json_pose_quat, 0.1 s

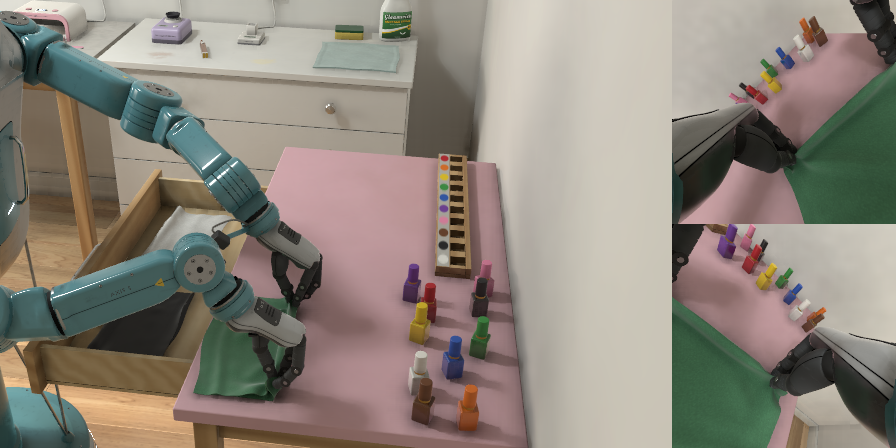R 697 -226 788, 0 -1 -100, 100 2 0, 0, tips 16 38 125, 21 49 125, 4 46 125. L 687 -33 787, 0 0 -100, -100 -1 0, 0, tips 13 -39 124, 22 -47 125, 4 -49 126. Base. Camera 877 -1088 1560, -10 86 -51, 99 14 3
{"right": {"position": [0.697, -0.226, 0.788], "rotation": [0.004, 0.702, 0.712, 0.000], "gripper": 0.000, "thumb": [0.016, 0.038, 0.125], "index": [0.021, 0.049, 0.125], "middle": [0.004, 0.046, 0.125]}, "left": {"position": [0.687, -0.033, 0.787], "rotation": [0.001, -0.711, 0.703, 0.000], "gripper": 0.000, "thumb": [0.013, -0.039, 0.124], "index": [0.022, -0.047, 0.125], "middle": [0.004, -0.049, 0.126]}, "base": [0.000, 0.000, 0.000]}

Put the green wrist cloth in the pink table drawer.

{"right": {"position": [0.694, -0.226, 0.800], "thumb": [0.021, 0.079, 0.102], "index": [0.018, 0.023, 0.111], "middle": [0.006, 0.034, 0.117]}, "left": {"position": [0.685, -0.032, 0.798], "rotation": [0.000, -0.711, 0.703, 0.000], "gripper": 0.001, "thumb": [0.021, -0.078, 0.102], "index": [0.017, -0.022, 0.110], "middle": [0.006, -0.034, 0.117]}}
